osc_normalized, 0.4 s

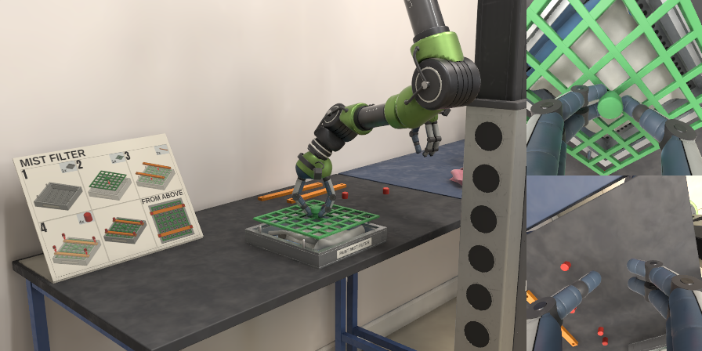R 288 -261 163, 0 0 -100, -94 33 0, 29, tips 0 -24 145, 12 22 147, -12 22 147. L 275 242 86, 0 0 -100, 71 70 0, 14, tips 0 14 144, 12 -17 146, -12 -17 146. Base. Camera -776 1383 559, 71 -66 -24, -68 -73 -3

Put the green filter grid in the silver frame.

[0.000, 0.000, 0.000, 0.000, 0.000, 0.000, 0.54, 0.000, 0.000, 0.000, 0.000, 0.000, 0.000, 0.000, 0.000, 0.000, 0.000, 0.004, -0.185, 0.000, 0.014, 0.000, 1.00, 0.000, 0.000, 0.000, 0.000, 0.000, 0.000, 0.000, 0.000, 0.000, 0.000, 0.000, 0.000]
